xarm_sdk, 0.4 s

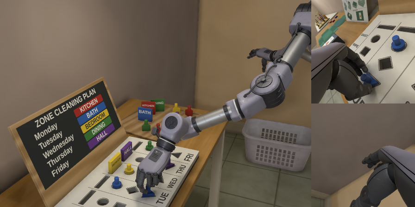R 482 -303 211, 52 -44 -73, 82 1 57, 96, tips 15 -12 123, 26 105 124, 5 106 125, -16 106 122, -40 102 103. L 262 832 62, 1 3 -100, -2 -100 -3, 26, tips 15 -27 124, 22 -67 126, 5 -67 125, -11 -40 65, -27 -38 58. Base. Camera -393 1502 745, 63 -68 -38, -73 -68 0
right.set_servo_cartesian([482.1, -303.2, 211.4, 142.1, 21.4, 74.7])
right.set_gripper_position(850)
right.move_thumb(15.0, -12.1, 123.1)
right.move_index(25.9, 105.4, 124.4)
right.move_middle(5.0, 106.3, 125.3)
right.move_ring(-16.1, 106.2, 121.7)
right.move_little(-39.7, 102.0, 103.2)
left.set_servo_cartesian([261.9, 831.7, 62.5, -178.4, -0.4, -0.9])
left.set_gripper_position(230)
left.move_thumb(14.6, -26.5, 124.1)
left.move_index(22.3, -67.5, 125.7)
left.move_middle(5.0, -67.4, 125.2)
left.move_ring(-11.3, -40.1, 64.5)
left.move_little(-27.0, -37.5, 58.2)
base.move(0.0, 0.0, 0.0)

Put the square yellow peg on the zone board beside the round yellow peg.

right.set_servo_cartesian([482.0, -302.9, 211.3, 142.1, 21.4, 74.7])
left.set_servo_cartesian([286.6, 795.8, 99.5, -178.5, -0.4, -3.0])
left.set_gripper_position(222)
left.move_thumb(14.6, -26.7, 124.0)
left.move_index(22.3, -66.7, 125.6)
left.move_middle(5.0, -67.0, 125.2)
left.move_ring(-11.5, -40.1, 65.0)
left.move_little(-27.3, -37.3, 58.8)
base.move(0.1, 0.0, 0.0)
